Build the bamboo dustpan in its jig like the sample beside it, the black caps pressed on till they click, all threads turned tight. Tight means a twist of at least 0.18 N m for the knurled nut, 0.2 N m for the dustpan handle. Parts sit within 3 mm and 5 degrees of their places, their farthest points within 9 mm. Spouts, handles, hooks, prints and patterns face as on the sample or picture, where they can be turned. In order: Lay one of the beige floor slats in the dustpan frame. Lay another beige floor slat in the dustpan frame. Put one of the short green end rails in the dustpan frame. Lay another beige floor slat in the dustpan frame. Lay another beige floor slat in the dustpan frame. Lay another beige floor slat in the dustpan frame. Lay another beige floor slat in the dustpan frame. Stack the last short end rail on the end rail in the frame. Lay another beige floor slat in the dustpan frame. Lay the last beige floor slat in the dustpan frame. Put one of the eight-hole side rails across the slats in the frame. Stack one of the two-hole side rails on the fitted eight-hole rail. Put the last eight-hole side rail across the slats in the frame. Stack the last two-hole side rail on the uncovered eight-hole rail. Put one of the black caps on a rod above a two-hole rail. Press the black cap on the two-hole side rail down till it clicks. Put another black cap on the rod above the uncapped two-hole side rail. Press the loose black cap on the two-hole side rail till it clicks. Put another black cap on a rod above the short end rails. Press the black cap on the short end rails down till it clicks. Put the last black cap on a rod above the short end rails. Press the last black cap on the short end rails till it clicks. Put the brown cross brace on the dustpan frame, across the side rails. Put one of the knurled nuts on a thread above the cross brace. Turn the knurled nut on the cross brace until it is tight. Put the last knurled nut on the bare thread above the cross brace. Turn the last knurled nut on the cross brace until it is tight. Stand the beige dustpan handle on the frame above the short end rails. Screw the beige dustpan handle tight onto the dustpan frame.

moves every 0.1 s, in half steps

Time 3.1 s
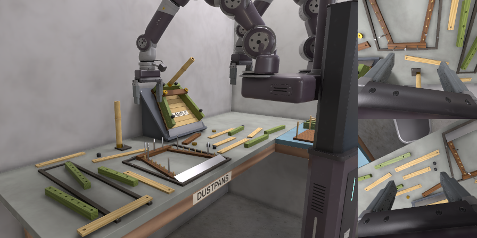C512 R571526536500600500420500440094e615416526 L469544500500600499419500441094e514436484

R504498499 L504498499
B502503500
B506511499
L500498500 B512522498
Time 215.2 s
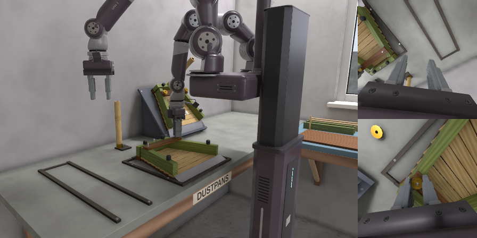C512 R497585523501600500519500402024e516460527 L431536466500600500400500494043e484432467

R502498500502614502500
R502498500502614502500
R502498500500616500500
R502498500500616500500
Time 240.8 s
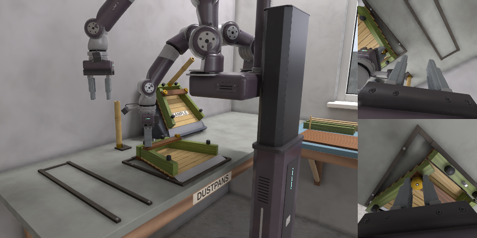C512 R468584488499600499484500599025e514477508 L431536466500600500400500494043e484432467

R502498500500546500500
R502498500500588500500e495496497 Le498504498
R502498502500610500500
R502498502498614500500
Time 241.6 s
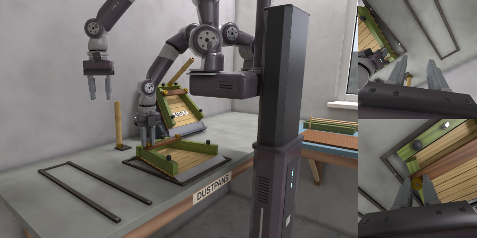C512 R468584488499600500593501537025e513477508 L431536466500600500400500494043e485433467

R502498500498614500500
R502498500498616500500
R502498502500616500500
R502498502500616500500
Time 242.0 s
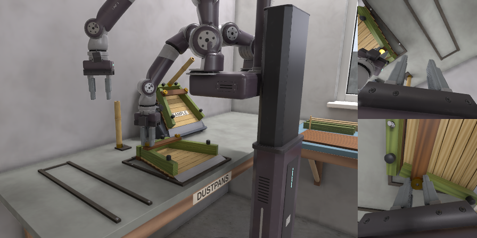C512 R468584488499600500590501457025e513477508 L431536466500600500400500494043e485433467

R502498500498614500500
R504498499498614500500
R504498499498616500500
R504498499498616498500
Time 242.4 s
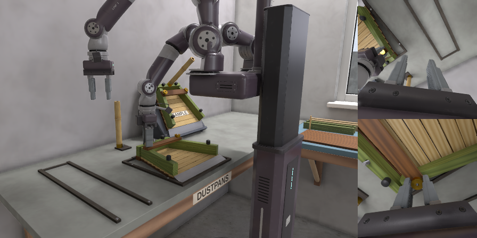C512 R468584488498600500530500405025e513477508 L431536466500600500400500494043e485433467

R504498499498616498500
R504498499498614500500
R502496500498614500500
R502496500498616500500
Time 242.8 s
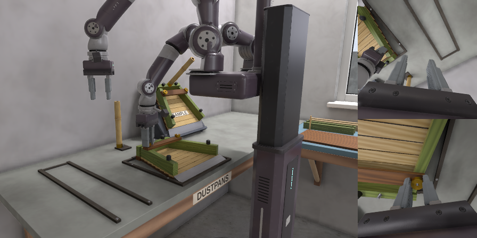C512 R468584488499600500451499413025e513477508 L431536466500600500400500494043e485432467

R502496500498616500500
R502496500498616500500
R502496500498614500500
R502496500498614500500
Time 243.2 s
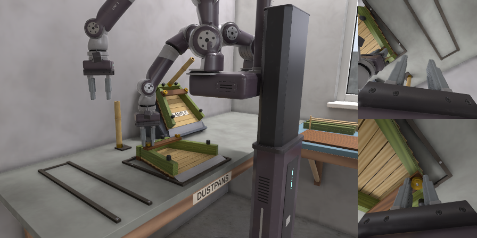C512 R468584488499600499405499468025e513477508 L431536466500600500400500494043e485432467

R502496500500616500500
R502496500500616500500
R502496500500614500500
R502496500500608500500
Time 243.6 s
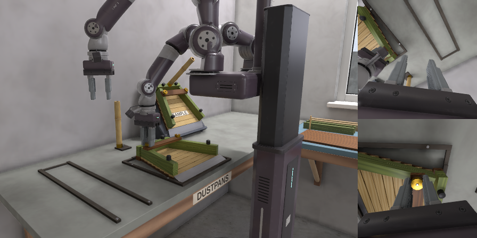C512 R468584488499600500417500556025e513478508 L431536466500600500400500494043e485432467

R502496500500570502500
R502496500500528502500
hold
hold
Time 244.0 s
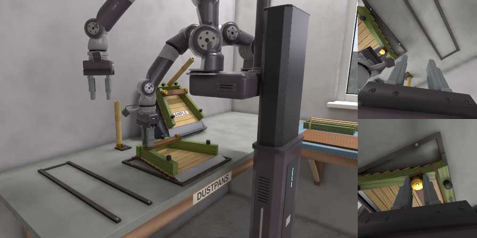C512 R468584488499600500439499579025e513477508 L431536466500600500400500494043e485433467

R502496500500500500510
hold
hold
hold
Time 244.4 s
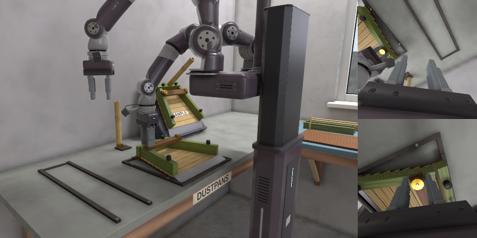C512 R468584488499600500439500579035e513477508 L431536466500600500400500494043e485432467

R504500501500492500500
R504500501500454500500
R504498501500412500500
R502498500500390500500
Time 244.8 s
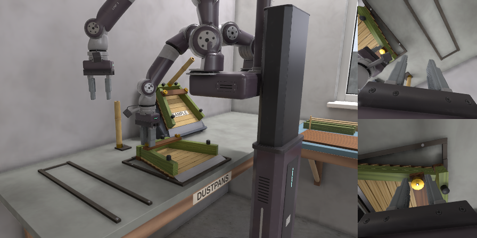C512 R468584488499600500417499556035e513477508 L431536466500600500400500494043e485433467

R502498500500384500500
R502498502500384500500
R502498502500384500500
R502498502500386500500
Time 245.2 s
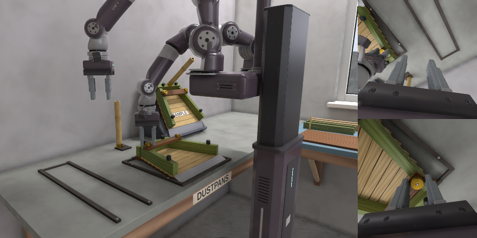C512 R468584488499600500403499477035e513477508 L431536466500600500400500494043e485433467

R504498499500386500500
R504498499500384500500
R504498501500384500500
R502498502500386500500
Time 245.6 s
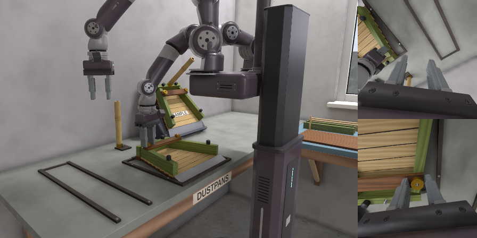C512 R468584488499600499451499413035e513477508 L431536466500600500400500494043e485433467

R502498502502386500500
R502498500502384500500
R502498500500384500500
R502498502500384500500
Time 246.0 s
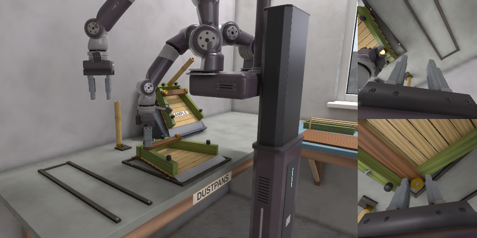C512 R468584488499600500530500405035e513478508 L431536466500600500400500494043e485433467

R502498502500386500500
R504498499500386500500
R504498499500384500500
R502498502500384502500
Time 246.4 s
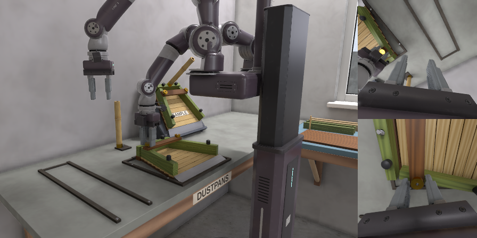C512 R468584488499600500591500458035e514478508 L431536466500600500400500494043e485433467

R502498502500386502500
R502498500502386500500
R502498500502384500500
R502498500500384500500
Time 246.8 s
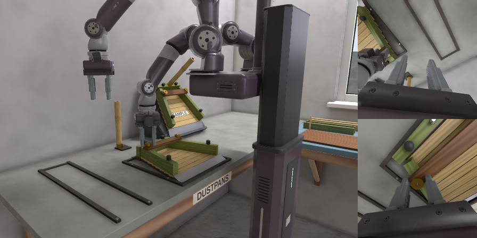C512 R468584488499600500593501538035e514478508 L431536466500600500400500494043e485433467

R502498502500384500500
R502498502500386502500
R502498500500386502500
R502498500500384500500
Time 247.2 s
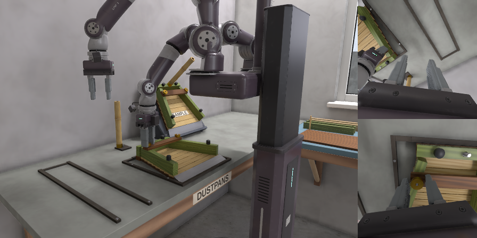C512 R468584488498600500535501594035e514477508 L431536466500600500400500494043e485433467

R502498500500392500500
R502498502500430500500
hold
hold
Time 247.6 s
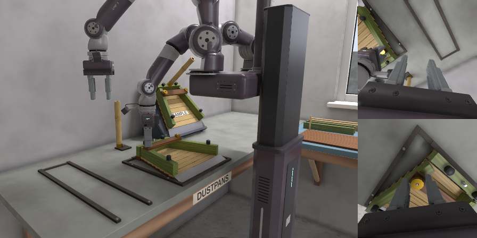C512 R468584488499600500484500599035e514478508 L431536466500600500400500494043e485433467

R504498499500500500481
hold
hold
hold
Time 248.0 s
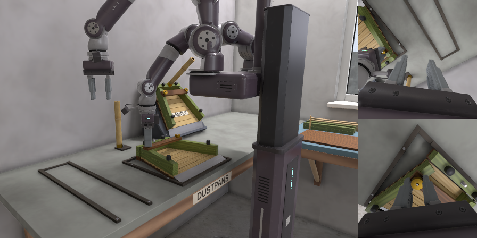C512 R468584488499600500484500599025e514477508 L431536466500600500400500494043e485433467

R502498500500508500500
R502498500500546500500
R502498500500588500500
R502498500500610500500
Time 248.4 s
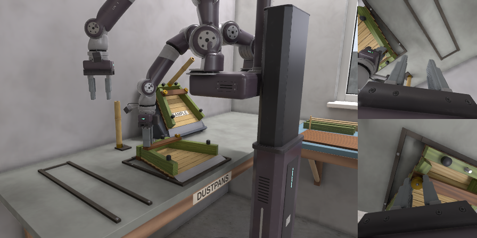C512 R468584488499600500525500597025e514478508 L431535466500600500400500494043e485433467

R502498500500614500500
R502498500500616502500
R502498500500616502500
R502498500498616500500
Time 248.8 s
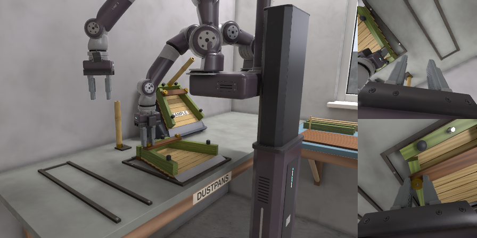C512 R468584488499600501588501547025e514478508 L431536466500600500400500494043e485433467

R502498500498616500500
R502498500498614500500
R502498500500614502500
R502498500500616502500
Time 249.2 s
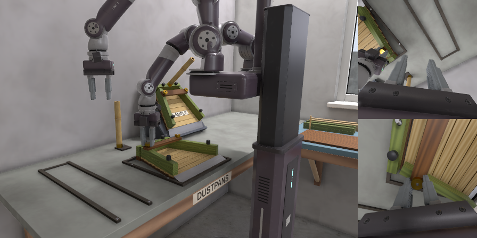C512 R468584488499600501595501467025e514478508 L431536466500600500400500494043e485433467

R502498500500616500500
R502498500498614500500
R502498500498614500500
R502498500498616500500
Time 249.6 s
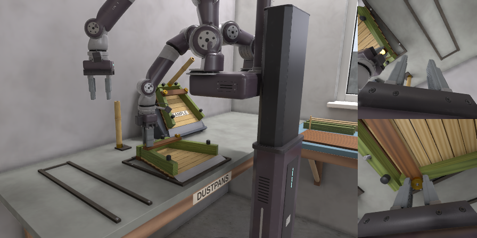C512 R468584488499600500540500409025e514478508 L431535466500600500400500494043e485433467

R502498500500616500500
R502498500500616500500
R502498500498616502500
R502498500498614502500
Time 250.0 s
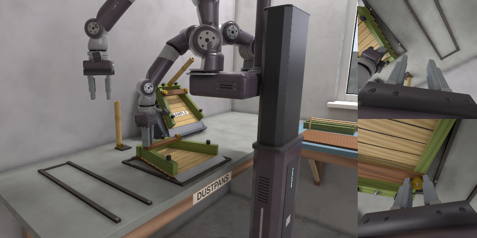C512 R468584488499600500460500408025e514478508 L431535466500600500400500494043e485433467

R502498500498614500500
R502496500498616500500
R502496500500616500500
R502496500500616500500
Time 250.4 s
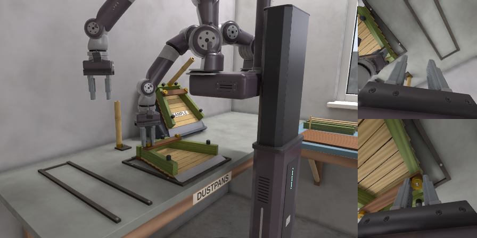C512 R468584488500600500405500467025e514478509 L431536466500600500400500494043e485433467

R502496500500614502500
R502496500500614502500
R502496500498616502500
R502496500498616500500
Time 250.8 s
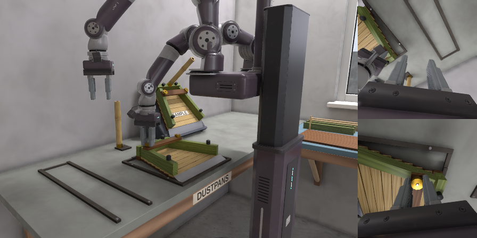C512 R468584488499600499412499547025e514478509 L431536466500600500400500494043e485433467

R502496500500608500500
R502496500500568500500
R502496500500528502500
hold
